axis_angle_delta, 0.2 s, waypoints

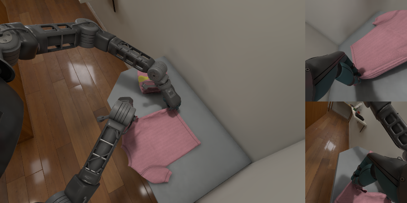R 379 189 98, 0 0 -100, 0 100 0, 0, tips 14 40 125, 21 45 124, 4 50 126, -13 47 122. L 606 245 36, 11 8 -99, -59 81 0, 0, tips 15 -37 126, 22 -50 126, 4 -48 125, -13 -47 121. Base. Camera 464 -200 816, 6 53 -85, 100 -7 2

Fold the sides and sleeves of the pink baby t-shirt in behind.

right position: 0.5 -1.4 0.8; rotation: -0.05 -0.01 -1.00 0.5; gripper: 0.0; thumb: 0.5 3.3 -1.7; index: -0.3 -1.5 -0.8; middle: 0.1 -1.1 -0.6; ring: 0.0 0.1 -0.1
left position: 0.2 -0.4 0.2; rotation: 0.55 -0.83 0.02 2.5; gripper: 0.1; thumb: 0.4 -3.6 -1.7; index: -0.3 2.0 -0.9; middle: 0.1 0.9 -0.5; ring: 0.0 0.0 0.0
base: 0.0 0.0 0.0
